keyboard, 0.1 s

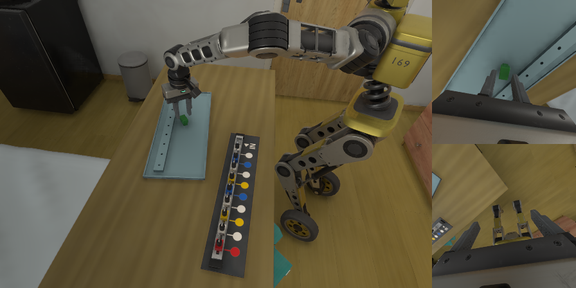R 287 341 1027, 0 100 0, 59 0 81, 110. L -108 588 695, 0 100 0, -89 0 -45, 32. Base. Camera 641, 1 73 68, 100 -1 0

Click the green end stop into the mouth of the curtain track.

L> f4
